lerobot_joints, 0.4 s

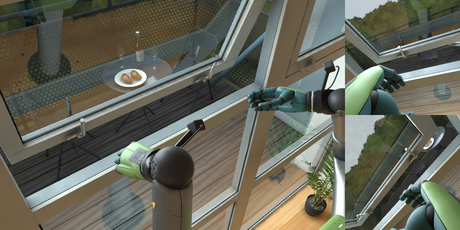R joints 127 52 -53 95 90 -85 130, 452 -204 1623, 47 87 -11, 81 -48 -34, 59, tips 15 11 125, 21 85 126, 4 86 125, -12 84 122, -28 86 109. L joints 159 28 -106 59 113 -93 48, 484 190 1610, 19 -26 -95, -97 -21 -14, 55, tips 15 -14 125, 21 -83 126, 4 -85 125, -12 -84 122, -28 -85 109. Camera 102 454 2180, 56 -51 -66, -67 -74 0
{"right_j1.pos": 126.9, "right_j2.pos": 52.3, "right_j3.pos": -53.4, "right_j4.pos": 95.0, "right_j5.pos": 90.0, "right_j6.pos": -85.4, "right_j7.pos": 130.0, "right_grip.pos": 61, "right_thumb_x.pos": 15.1, "right_thumb_y.pos": 11.4, "right_thumb_z.pos": 124.6, "right_index_x.pos": 21.0, "right_index_y.pos": 84.7, "right_index_z.pos": 125.7, "right_middle_x.pos": 4.0, "right_middle_y.pos": 85.9, "right_middle_z.pos": 125.4, "right_ring_x.pos": -12.4, "right_ring_y.pos": 84.0, "right_ring_z.pos": 121.7, "right_little_x.pos": -27.6, "right_little_y.pos": 85.5, "right_little_z.pos": 109.1, "left_j1.pos": 158.6, "left_j2.pos": 28.5, "left_j3.pos": -105.6, "left_j4.pos": 59.2, "left_j5.pos": 112.6, "left_j6.pos": -92.9, "left_j7.pos": 48.2, "left_grip.pos": 57, "left_thumb_x.pos": 15.2, "left_thumb_y.pos": -14.3, "left_thumb_z.pos": 124.6, "left_index_x.pos": 21.0, "left_index_y.pos": -83.0, "left_index_z.pos": 125.7, "left_middle_x.pos": 4.0, "left_middle_y.pos": -85.0, "left_middle_z.pos": 125.4, "left_ring_x.pos": -12.5, "left_ring_y.pos": -83.9, "left_ring_z.pos": 121.6, "left_little_x.pos": -27.5, "left_little_y.pos": -85.3, "left_little_z.pos": 109.0}

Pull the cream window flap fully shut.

{"right_j1.pos": 122.6, "right_j2.pos": 55.2, "right_j3.pos": -57.2, "right_j4.pos": 96.6, "right_j5.pos": 77.3, "right_j6.pos": -80.7, "right_j7.pos": 128.8, "right_grip.pos": 53, "right_thumb_x.pos": 15.1, "right_thumb_y.pos": 11.3, "right_thumb_z.pos": 123.6, "right_index_x.pos": 21.0, "right_index_y.pos": 82.4, "right_index_z.pos": 125.8, "right_middle_x.pos": 4.0, "right_middle_y.pos": 82.9, "right_middle_z.pos": 125.4, "right_ring_x.pos": -12.5, "right_ring_y.pos": 83.0, "right_ring_z.pos": 121.7, "right_little_x.pos": -27.4, "right_little_y.pos": 85.0, "right_little_z.pos": 109.0, "left_j1.pos": 149.8, "left_j2.pos": 36.2, "left_j3.pos": -102.3, "left_j4.pos": 65.4, "left_j5.pos": 104.3, "left_j6.pos": -76.1, "left_j7.pos": 59.2, "left_grip.pos": 58, "left_thumb_x.pos": 15.2, "left_thumb_y.pos": -11.3, "left_thumb_z.pos": 124.6, "left_index_x.pos": 21.0, "left_index_y.pos": -82.0, "left_index_z.pos": 125.7, "left_middle_x.pos": 4.0, "left_middle_y.pos": -82.6, "left_middle_z.pos": 125.4, "left_ring_x.pos": -12.5, "left_ring_y.pos": -83.0, "left_ring_z.pos": 121.6, "left_little_x.pos": -28.0, "left_little_y.pos": -84.8, "left_little_z.pos": 108.7}
